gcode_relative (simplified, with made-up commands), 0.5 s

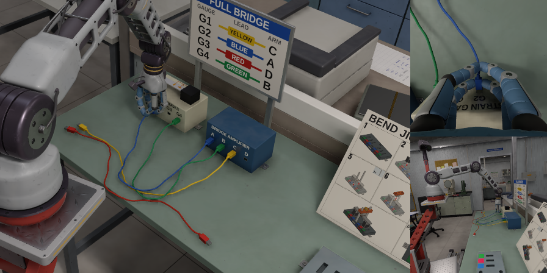R 773 78 54, -8 2 -100, 32 95 0, 0, tips 18 -2 146, 18 6 147, -18 12 146, -18 -12 146. Base. Camera -463 -612 1141, 71 28 -64, 42 -91 6

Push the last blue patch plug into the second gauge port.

G91 G1 X12.6 Y-3.5 Z0.0
